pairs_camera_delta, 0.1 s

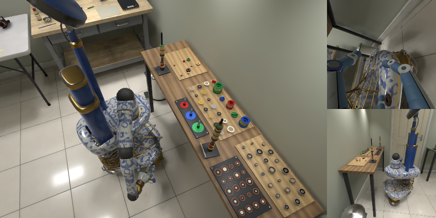R -93 425 1469, 42 -53 74, -19 74 65, 100, tips 0 -60 147, 9 5 147, -91 52 132. Base. Camera 1760, -1 -59 -81

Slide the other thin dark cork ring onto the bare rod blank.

position x=+0 y=+1 z=+2 grip=-1 index index_x=+0 index_y=+0 index_z=+0 middle middle_x=-1 middle_y=+1 middle_z=-2 | base forward=+0 left=+0 turn_left=+0.0
